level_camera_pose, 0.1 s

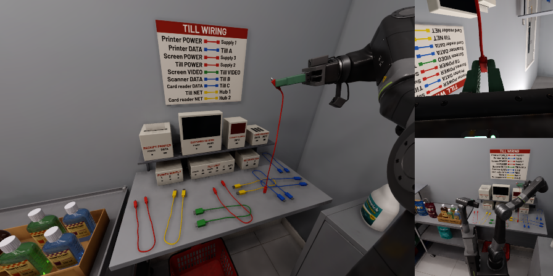R 219 18 452, -93 23 28, -29 0 -96, 11. Base. Head 60 24. Camera 1426, 0 41 91, 100 0 0
R555504363407523528471500404011 B500500500 E500500

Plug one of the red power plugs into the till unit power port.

R558508364407525528471500404000 E499500
